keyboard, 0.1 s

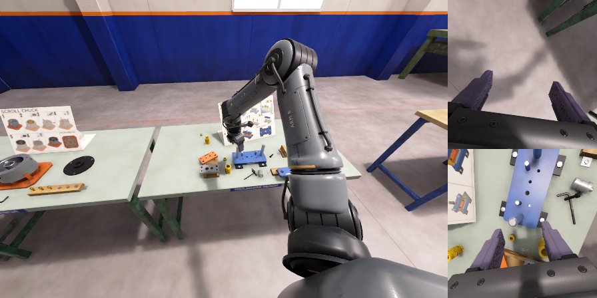R 78 568 638, 18 96 22, 52 10 -85, 62. L -356 762 -76, -15 94 30, 61 -16 78, 94. Base. Head -73 43. Camera 1606, 0 68 73, 100 0 0

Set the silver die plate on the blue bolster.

R> a23 s9 k1 e3 j1 z19
